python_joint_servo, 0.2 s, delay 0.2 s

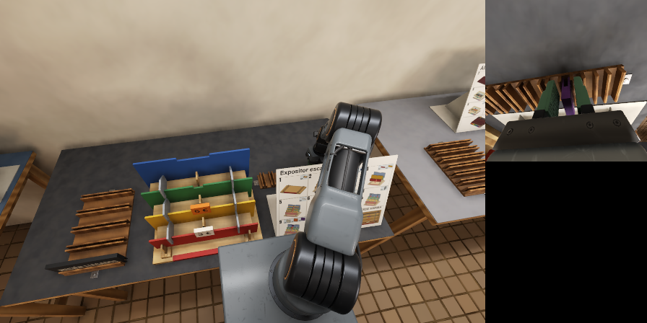R joints 30 66 80 1 34 -30, 510 -257 44, 0 1 -100, 0 -100 -1, 28. Torso joints 590. Base. Camera 12 154 848, 57 -10 -81, -17 -99 0
arm.servo_j([0.521, 1.148, 1.395, 0.012, 0.602, -0.532])
arm.gripper.move(0.028)
torso.move(0.590)
base.move(0.000, 0.000, 0.000)

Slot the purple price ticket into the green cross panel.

arm.servo_j([0.518, 1.146, 1.400, -0.003, 0.597, -0.517])
arm.gripper.move(0.000)
